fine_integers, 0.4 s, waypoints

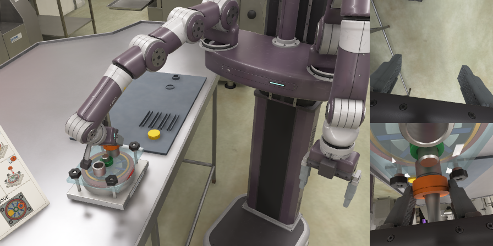R 483 -319 943, -63 -32 -71, 47 -88 -1, 55. L 377 311 993, 0 0 -100, 0 100 0, 94. Base. Camera 1070 435 1630, -65 -51 -56, -60 80 -3
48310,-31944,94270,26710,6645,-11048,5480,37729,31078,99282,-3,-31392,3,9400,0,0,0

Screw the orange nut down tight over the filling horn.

48276,-31904,94250,26707,6638,-11057,4476,37726,31111,99272,-3,-31404,23,9400,5,-5,1
